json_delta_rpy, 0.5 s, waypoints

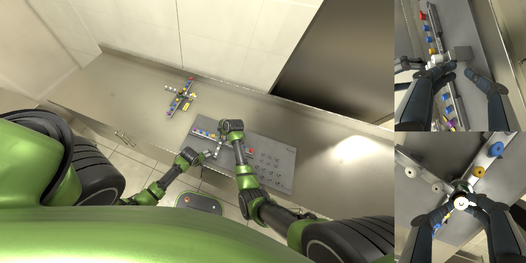R 540 -39 99, -4 -3 -100, -84 -54 5, 15, tips 0 -16 144, 12 19 148, -12 12 145. L 405 17 65, 56 -55 -62, -44 43 -79, 13, tips 0 16 145, 12 -15 146, -12 -14 146. Base. Camera 95 17 941, 46 12 -88, 24 -97 0

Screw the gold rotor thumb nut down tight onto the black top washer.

{"right": {"position": {"x": 0.5, "y": -0.9, "z": 0.9}, "rotation": {"roll": 0.1, "pitch": -0.2, "yaw": -1.3}, "grip": 0.14, "thumb": {"thumb_x": 0.0, "thumb_y": -2.2, "thumb_z": 0.0}, "index": {"index_x": 0.0, "index_y": 2.7, "index_z": 0.0}, "middle": {"middle_x": 0.0, "middle_y": 2.6, "middle_z": 0.2}}, "left": {"position": {"x": -0.3, "y": -0.4, "z": 0.1}, "rotation": {"roll": 0.1, "pitch": 0.0, "yaw": 0.0}, "thumb": {"thumb_x": 0.0, "thumb_y": 0.3, "thumb_z": 0.1}, "index": {"index_x": 0.0, "index_y": 0.2, "index_z": 0.3}, "middle": {"middle_x": 0.0, "middle_y": -0.3, "middle_z": 0.1}}, "base": {"forward": 0.1, "left": -0.1, "turn_left": 0.0}}
